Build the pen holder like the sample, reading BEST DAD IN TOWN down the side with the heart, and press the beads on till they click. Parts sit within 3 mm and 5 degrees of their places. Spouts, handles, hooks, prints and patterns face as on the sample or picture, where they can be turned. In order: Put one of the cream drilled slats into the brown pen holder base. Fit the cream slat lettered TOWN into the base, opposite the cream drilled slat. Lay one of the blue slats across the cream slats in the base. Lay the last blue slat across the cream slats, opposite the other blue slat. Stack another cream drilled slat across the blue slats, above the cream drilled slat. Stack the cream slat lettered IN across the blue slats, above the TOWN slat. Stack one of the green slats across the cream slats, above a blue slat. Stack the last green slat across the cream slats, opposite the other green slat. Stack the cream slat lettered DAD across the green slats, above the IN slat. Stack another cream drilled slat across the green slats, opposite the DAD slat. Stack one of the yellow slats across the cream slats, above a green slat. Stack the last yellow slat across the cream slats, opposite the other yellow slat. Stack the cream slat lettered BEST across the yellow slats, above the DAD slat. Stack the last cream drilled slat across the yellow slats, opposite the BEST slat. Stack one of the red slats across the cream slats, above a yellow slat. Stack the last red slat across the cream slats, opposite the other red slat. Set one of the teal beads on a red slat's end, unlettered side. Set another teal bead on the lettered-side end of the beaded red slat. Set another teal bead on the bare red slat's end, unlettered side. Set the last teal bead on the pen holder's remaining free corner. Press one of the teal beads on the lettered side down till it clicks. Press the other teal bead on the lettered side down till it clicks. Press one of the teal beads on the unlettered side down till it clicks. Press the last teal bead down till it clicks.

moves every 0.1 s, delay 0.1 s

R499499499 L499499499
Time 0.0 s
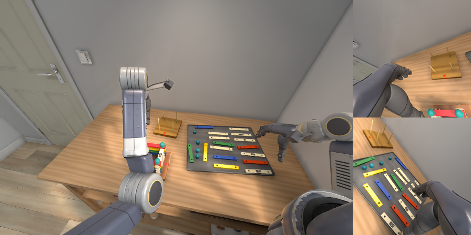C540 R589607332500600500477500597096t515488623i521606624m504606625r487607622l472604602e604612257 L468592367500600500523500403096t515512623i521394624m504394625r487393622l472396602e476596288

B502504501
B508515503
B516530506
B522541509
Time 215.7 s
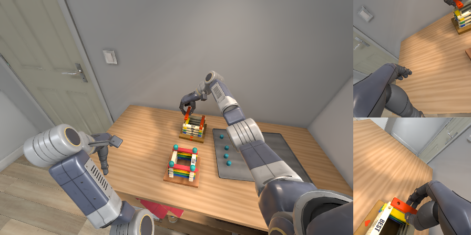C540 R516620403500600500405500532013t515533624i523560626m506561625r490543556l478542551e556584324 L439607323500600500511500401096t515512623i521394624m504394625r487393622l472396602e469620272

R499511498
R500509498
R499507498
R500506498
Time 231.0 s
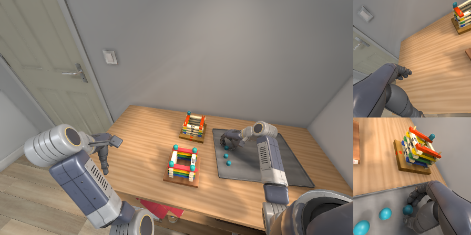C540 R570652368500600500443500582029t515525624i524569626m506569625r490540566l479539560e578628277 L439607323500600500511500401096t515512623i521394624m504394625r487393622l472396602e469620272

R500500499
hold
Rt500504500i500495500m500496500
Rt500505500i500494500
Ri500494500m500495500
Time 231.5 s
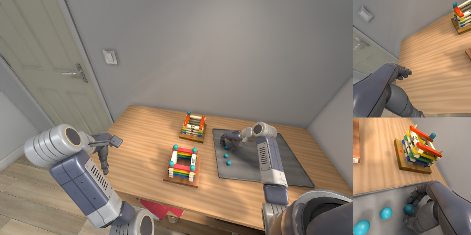C540 R571652368500600500443500582025t515527624i524566626m506567625r490540566l479539560e578628277 L439607323500600500511500401096t515512623i521394624m504394625r487393622l472396602e469620272

Rt500504500i500495500m500495500
Rt500502500i500499500m500498500
Rt501506498i499496498m500498499r500500499l500500499
Rt501511497i498494498m500497498r500500497l500500497
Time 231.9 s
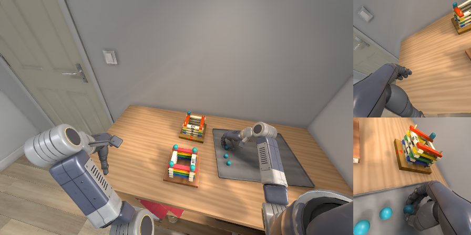C540 R571652368500600500443500582018t515530625i524562626m506562625r490540566l479539560e578628277 L439607323500600500511500401096t515512623i521394624m504394625r487393622l472396602e469620272

Rt501513496i498492498m500495498l501500497
Rt501513496i499492498m500495498r500500497
Rt502513496i499491497m499494498r500500497l501501497
Rt502513496
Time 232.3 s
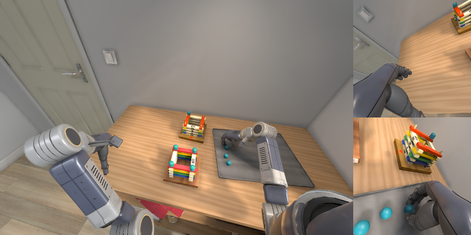C540 R571652368500600500443500582014t515532624i524561626m507562624r491540562l479539557e578628277 L439607323500600500511500401096t515512623i521394624m504394625r487393622l472396602e469620272

Rt502514496r500500497l500500498
Ri498491497m500495498r499500497l500500498
R499498499t502515495l500500498
R499490499i498490497r500501498l500501498
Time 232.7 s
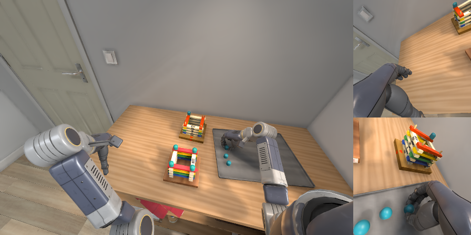C540 R571652368500600500443500582013t515533624i524561625m506560624r490540559l479539553e578628277 L439607323500600500511500401096t515512623i521394624m504394625r487393622l472396602e469620272

R498480500m500495498
R492468502t502516495r500501499l500501499
R483459506m500494498r499501499l500501499
R471459512
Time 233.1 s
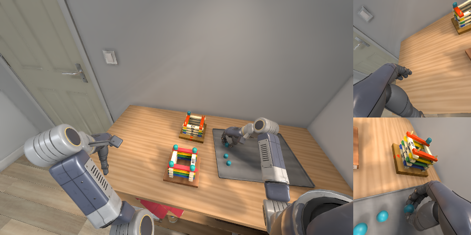C540 R568642369500600500443500582013t514533624i524561626m506561624r490541557l479541552e580624282 L439607323500600500511500401096t515512623i521394624m504394625r487393622l472396602e469620272

R463464516e503482529
R459468517t503516495i498489496m500494497r500502499l500501500e500480530
R458471518
R456475519
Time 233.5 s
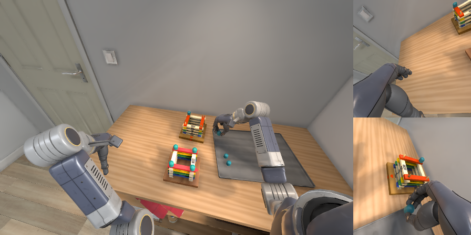C540 R553627376500600500443500582013t514533624i524561625m506560624r490542556l478542551e580616295 L439607323500600500511500401096t515512623i521394624m504394625r487393622l472396602e469620272

R454480520
R452486521t503517494
R451492521i498489496
R451497521
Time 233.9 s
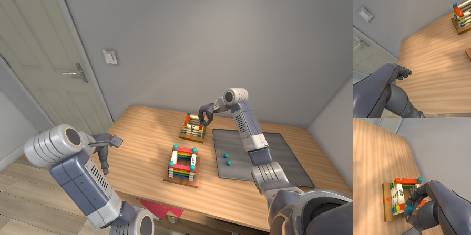C540 R533620386500600500443500582013t514533624i524561625m506560624r490543556l478542551e572609307 L439607323500600500511500401096t515512623i521394624m504394625r487393622l472396602e469620272

R454500520
R465500515
R478500509
R489499503
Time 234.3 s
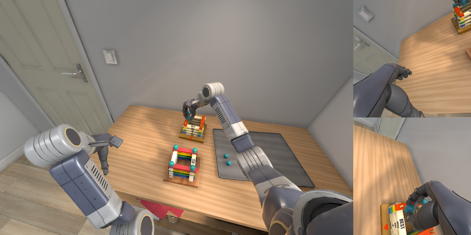C540 R516619394500600500443500582013t515533624i524561625m506560624r490543556l478542551e564603314 L439607323500600500511500401096t515512623i521394624m504394625r487393622l472396602e470620271

hold
R500499499
hold
R500500499
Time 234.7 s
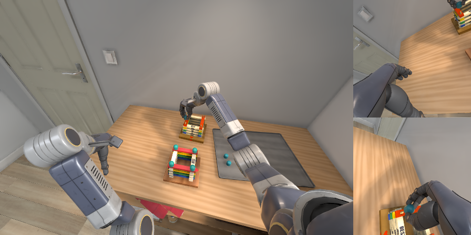C540 R514619395500600500443500582013t515533624i524561625m506560624r490543556l478542551e563603314 L439607323500600500511500401096t515512623i521394624m504394625r487393622l472396602e469620272

R500505498
R500510498
R500511498
R500509499
